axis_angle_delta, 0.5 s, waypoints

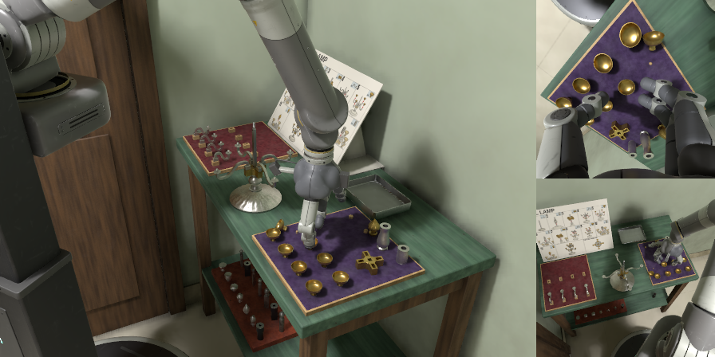R 295 -480 73, 0 0 -100, 100 10 0, 50, tips 0 -41 176, 30 32 178, 0 32 178, -30 124 157. Base. Camera -516 -772 712, 77 38 -51, 44 -90 -1

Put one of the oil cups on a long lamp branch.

position: 0.0 0.0 -0.6; gripper: 4.4; thumb: 0.0 0.5 0.0; index: 0.0 0.2 0.0; middle: 0.0 0.2 0.0; ring: 0.0 0.0 -0.1
base: 0.0 0.0 0.0
